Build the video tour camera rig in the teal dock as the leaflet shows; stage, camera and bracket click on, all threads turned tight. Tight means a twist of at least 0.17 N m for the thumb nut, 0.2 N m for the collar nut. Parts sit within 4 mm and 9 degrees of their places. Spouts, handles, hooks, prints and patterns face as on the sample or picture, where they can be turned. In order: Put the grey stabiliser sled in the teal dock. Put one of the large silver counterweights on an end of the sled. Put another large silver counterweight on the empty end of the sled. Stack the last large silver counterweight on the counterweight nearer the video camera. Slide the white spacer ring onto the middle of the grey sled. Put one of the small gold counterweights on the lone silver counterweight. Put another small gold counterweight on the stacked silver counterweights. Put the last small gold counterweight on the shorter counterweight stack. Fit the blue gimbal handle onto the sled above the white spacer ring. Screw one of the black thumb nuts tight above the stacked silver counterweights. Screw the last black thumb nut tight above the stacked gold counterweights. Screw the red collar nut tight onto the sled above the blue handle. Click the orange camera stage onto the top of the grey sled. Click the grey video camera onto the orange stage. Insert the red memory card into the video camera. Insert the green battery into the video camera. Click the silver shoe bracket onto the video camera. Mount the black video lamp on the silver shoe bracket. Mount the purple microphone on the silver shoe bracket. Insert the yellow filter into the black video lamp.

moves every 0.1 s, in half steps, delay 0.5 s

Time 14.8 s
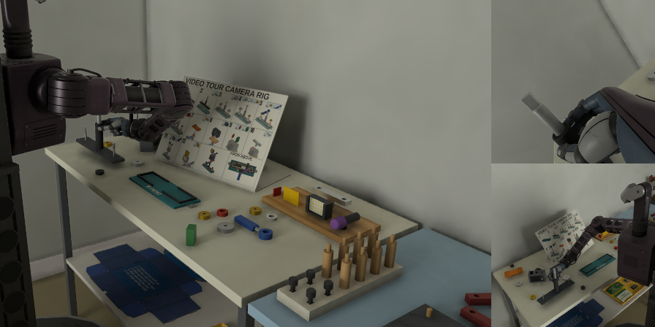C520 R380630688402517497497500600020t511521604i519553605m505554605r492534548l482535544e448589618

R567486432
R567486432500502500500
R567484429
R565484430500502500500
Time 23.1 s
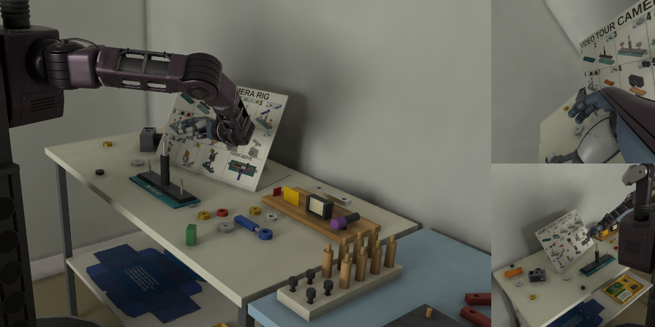C520 R453611628404525509510500600053t512507604i520572605m505572605r491534556l482534549e470560556

R464480568490522468500t500499500i500501500e493446551
R464480568489522467500e488440558
R464480568488522468500m500501500
R465482566485522467500
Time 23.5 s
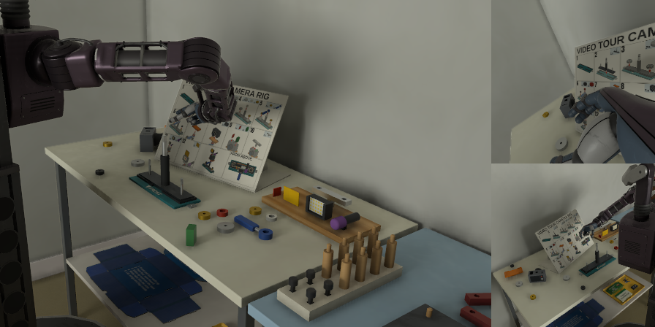C520 R447607642414546521524500597054t512506604i520573605m505572605r491534556l482534549e469551557

R466480567486522469500t500499500i500501500e480466572
R464480568484522470500e476470580
R462482569482520471500t500499500m500501500e470474586
R462482569481520469500e461476594
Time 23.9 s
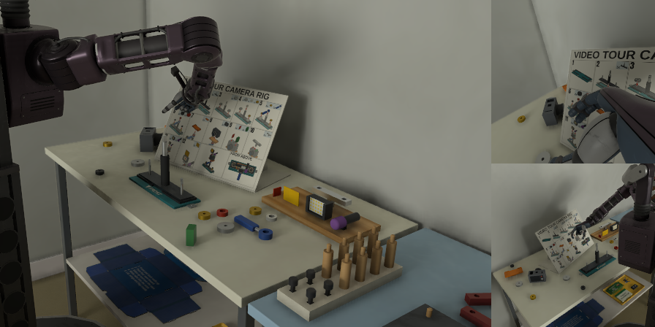C520 R441604655429565529538500593055t512506604i520573605m505573605r491534556l482534549e468540566

R463482571482522471500t500499500i500501500e454480595
R465482570481522472500e447484595
R465484570479522473500t500499500m500501500e435484597
R463484571477522474500
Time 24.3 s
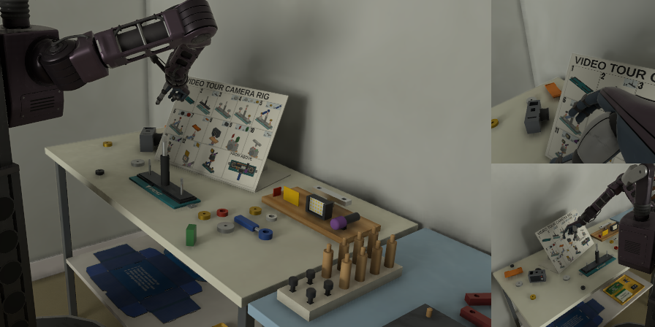C520 R435601669449581530551500586056t512505604i520574606m505574605r491534556l482534549e464532581

R463484571477522474500t500499500i500501500e415492595
R463486574477522474500e417516592
R464492568477520477500e419532586
R468502559479516480500e423540574
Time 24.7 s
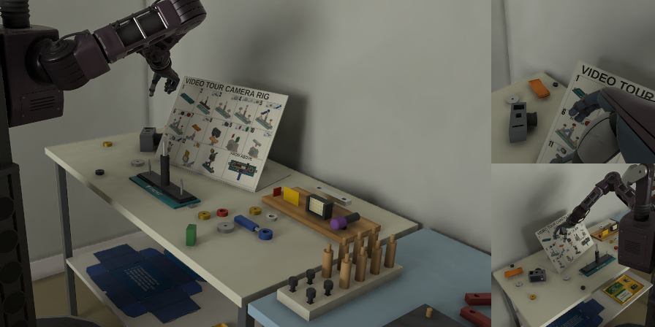C520 R429598682470592524562500578058t512504604i520575606m505574605r491534556l482534549e456528600

R476508545484514484500e439546558
R485508525
hold
hold
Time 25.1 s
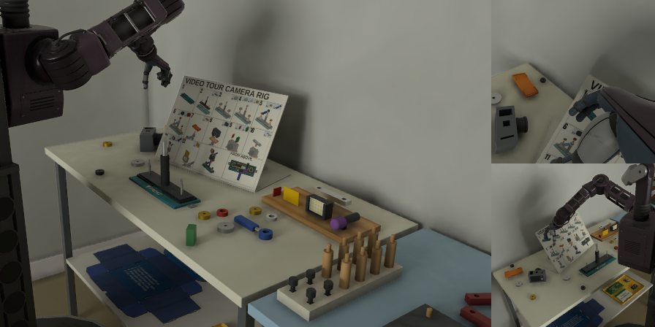C520 R423596696489599511573501568059t512504604i520575606m505575605r491534556l482534549e440527619

hold
hold
hold
R499498498
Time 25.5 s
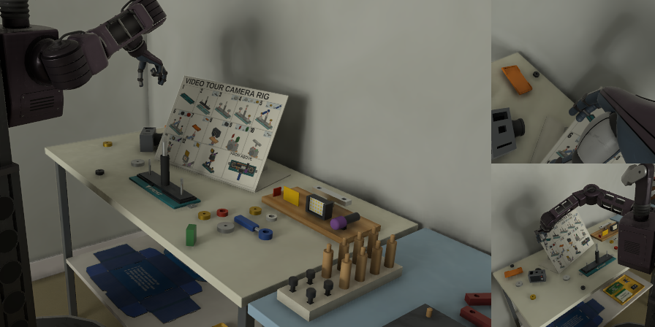C520 R419597705500600499580501561060t512503604i520576606m505575605r491534556l482534549e428535631

hold
hold
hold
B500501500
B505506500
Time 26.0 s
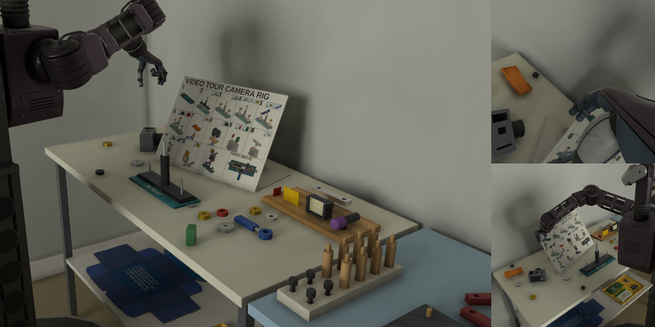C520 R419597706500600500579500561060t512503604i520576606m505575605r491534556l482534549e428535631

B513517500
R498502504 B522529500
B529538500
B534544501
B536547501
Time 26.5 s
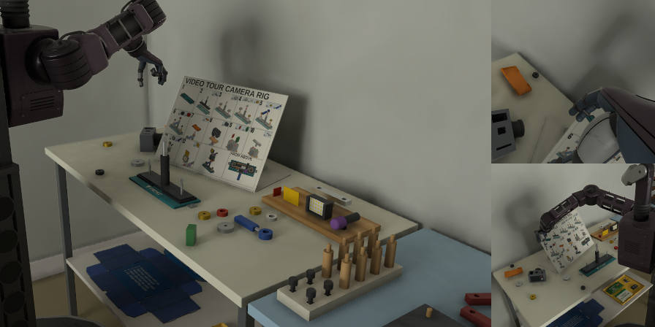C520 R419597705500600500579500561060t512503604i520576606m505575605r491534556l482534549e428535631

B535545500
B532541500
B526533500
B518523500
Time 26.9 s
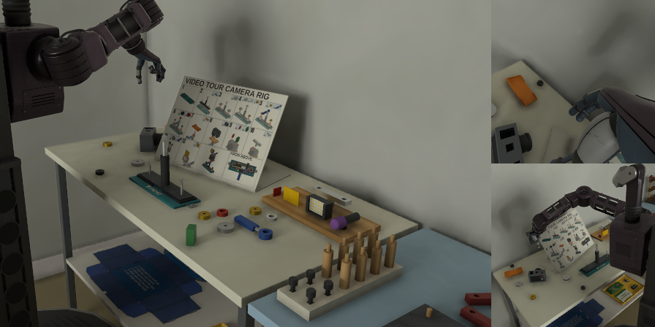C520 R415596718500600500579500561060t512503604i520576606m505575605r491534556l482534549e424535645

B508511500
hold
hold
hold
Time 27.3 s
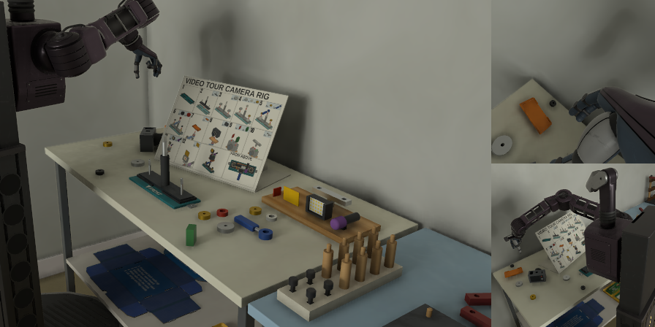C520 R409597743500600500579500561060t512503604i520576606m505575605r491534556l482534549e418535668

hold
hold
hold
hold
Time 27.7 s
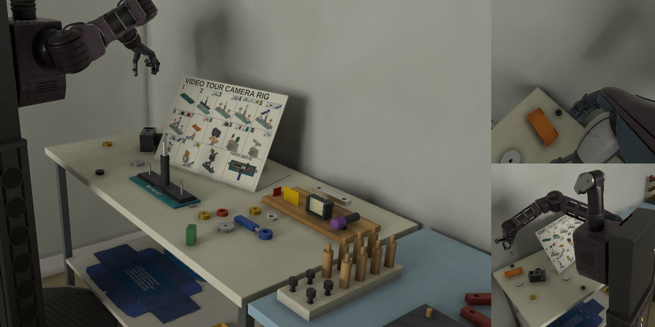C520 R406597751500600500579500561060t512503604i520576606m505575605r491534556l482534549e416535676

hold
R499506498e500506500
R497520499e500522500
R497538499e500538500
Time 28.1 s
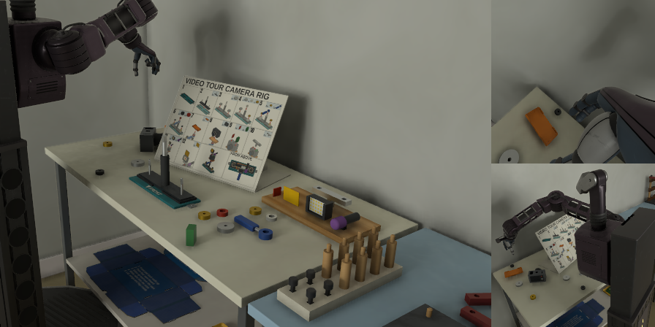C520 R407597750500600500579500561060t512503604i520576606m505575605r491534556l482534549e416535676

R497548499e500548500
R499552498e500550500
R499544498e500548500
R497530499e500534500
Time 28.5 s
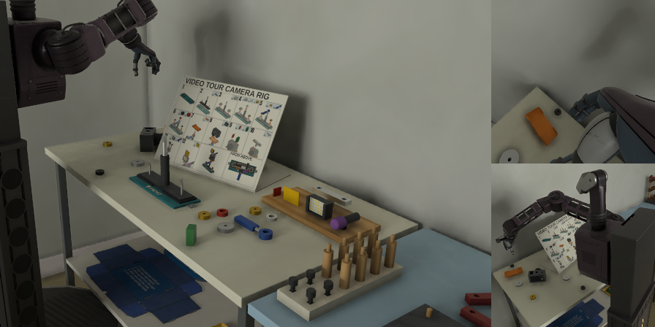C520 R407597750500600500579500561060t512503604i520576606m505575605r491534556l482534549e416535676

Re498516501
hold
hold
hold
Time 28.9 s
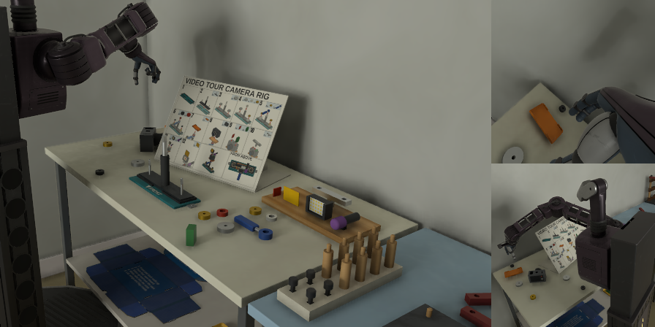C520 R407606750500600500579500561060t512503604i520576606m505575605r491534556l482534549e416544676

R497518499e507520503
R497538499e511540507
R497566499e518570510
R495584503e516592511
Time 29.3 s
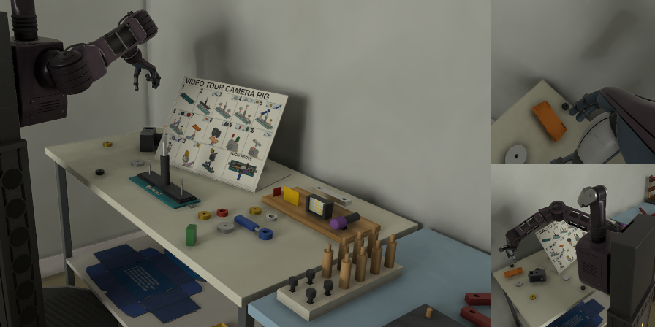C520 R407610750500600500579500561060t512503604i520576606m505575605r491534556l482534549e416548676

R495598503e512608509
R495600503
R496602500
R494596501e492598498
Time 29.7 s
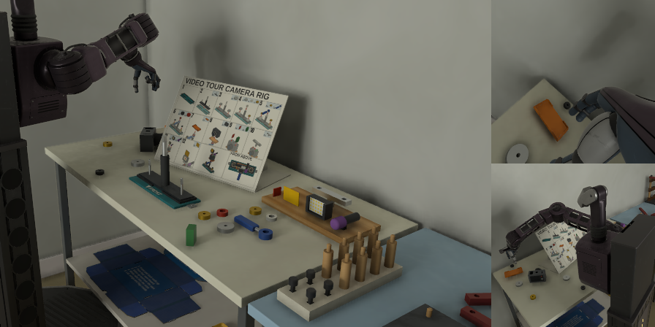C520 R407613750500600500579500561060t512503604i520576606m505575605r491534556l482534549e417552676

R493580500e491596496
R497560499e492576491
R497532499
hold
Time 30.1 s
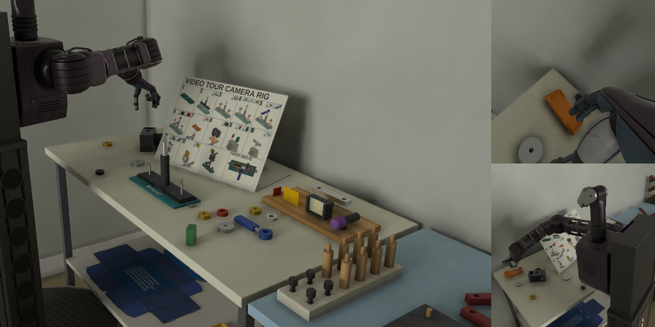C520 R406631751500600499579501561060t512503604i520576606m505575605r491534556l482534549e419570678

hold
hold
R500516500
R500532500t500503500i500496500m500497500l501499501
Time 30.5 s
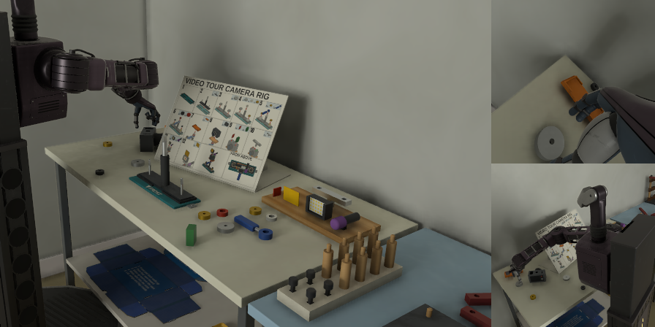C520 R405647751500600500579500561060t512503604i520576606m505575605r491534556l482534549e417586678

R498538501t500505500i500499500m500498500r500500499
R497532499t500503500i500497500m500497500r501500500
R499518498t500505500m500497500r500500499
Rt501500500m500499500r500500501
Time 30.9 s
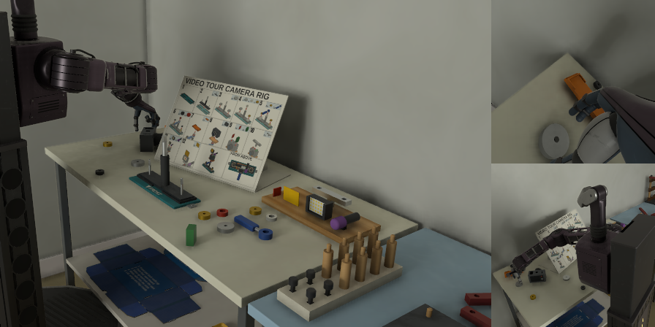C520 R405649751500600500579500561060t512503604i520576606m505575605r491534556l482534549e417588678

Rt500499500r499500500
Rt500505500i500496500m500495500
Rt500505500
Rt500505500i500496500
